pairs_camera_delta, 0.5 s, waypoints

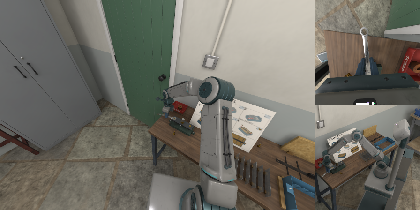R 77 86 857, 0 74 67, 40 -62 68, 13. Base. Camera 711, 0 -74 -67

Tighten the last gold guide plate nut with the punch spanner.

position x=+5 y=-6 z=+5 rotation rx=+0.0 ry=+4.5 rz=+4.4 grip=-13 | base forward=+0 left=+0 turn_left=+0.0
